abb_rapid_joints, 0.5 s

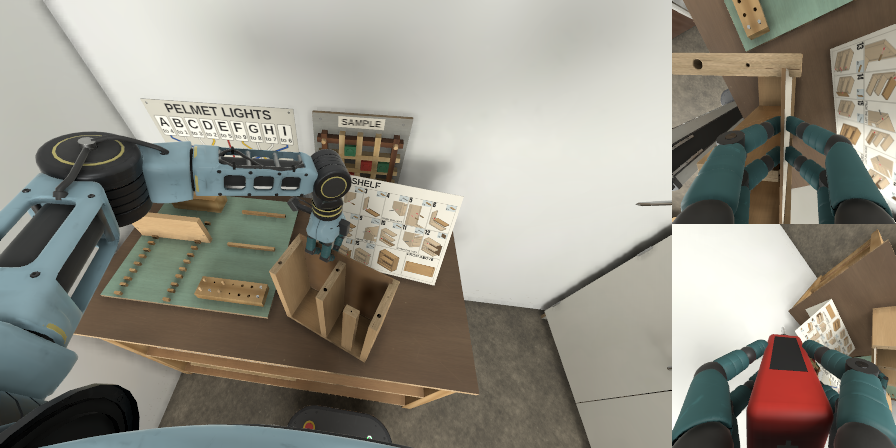R joints 144 105 -92 131 -85 101 67, 366 -401 628, 63 1 -78, -60 65 -48, 33, tips 19 -23 130, 19 26 130, -19 24 130, -19 -25 131. L joints 87 25 -105 90 90 -77 -136, 459 79 280, -8 4 -100, 93 -36 -9, 0, tips 19 6 130, 19 -5 130, -19 -6 129, -19 6 129. Torso joints 923. Base. Head 8 52. Camera 129 8 816, 61 9 -79, 14 -99 0
T_ROB_R: MoveAbsJ [143.8,104.6,-92.3,130.9,-84.7,101.3,67.1], vmax, fine, tool0;
T_ROB_R: g_MoveTo 33.4;
T_ROB_R: Set_thumb [19.5,-23.1,129.8];
T_ROB_R: Set_index [18.6,26.5,130.2];
T_ROB_R: Set_middle [-18.6,23.5,129.9];
T_ROB_R: Set_ring [-18.6,-25.3,130.7];
T_ROB_L: MoveAbsJ [86.5,25.0,-104.9,90.2,89.7,-77.4,-135.6], vmax, fine, tool0;
T_ROB_L: g_MoveTo 0.0;
T_ROB_L: Set_thumb [18.9,6.4,129.6];
T_ROB_L: Set_index [18.6,-5.1,129.9];
T_ROB_L: Set_middle [-18.6,-5.6,129.3];
T_ROB_L: Set_ring [-18.6,5.9,129.5];
Set_torso [922.8];
Set_base [0.0,0.0,0.0];
Set_head [7.9,51.9];

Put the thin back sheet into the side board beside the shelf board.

T_ROB_R: MoveAbsJ [143.8,104.4,-92.3,130.9,-84.6,101.3,67.3], vmax, fine, tool0;
T_ROB_R: g_MoveTo 18.7;
T_ROB_R: Set_thumb [18.3,14.0,109.7];
T_ROB_R: Set_index [19.6,-28.5,85.2];
T_ROB_R: Set_middle [-17.6,-28.6,89.9];
T_ROB_R: Set_ring [-17.6,28.8,85.7];
T_ROB_L: MoveAbsJ [84.8,24.5,-105.4,88.8,88.6,-76.0,-136.2], vmax, fine, tool0;
T_ROB_L: Set_thumb [19.1,-23.2,110.8];
T_ROB_L: Set_index [18.6,39.5,68.0];
T_ROB_L: Set_middle [-18.6,39.1,66.6];
T_ROB_L: Set_ring [-19.6,-38.5,86.2];
Set_base [0.0,0.1,0.0];
